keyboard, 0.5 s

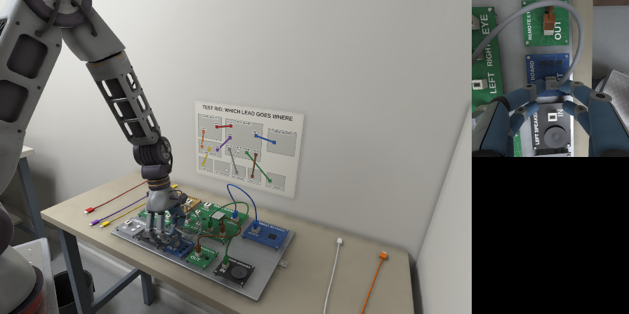R -174 488 633, 16 98 -15, -49 -5 -87, 13, tips 19 -12 144, 18 17 147, -18 26 146, -18 -26 147. Base. Camera 531, 1 35 94, 100 -3 0

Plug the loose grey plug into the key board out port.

> a24 r54 w18 thumb 0 -2 1 index 0 2 1 middle 0 -3 0 ring 0 2 0
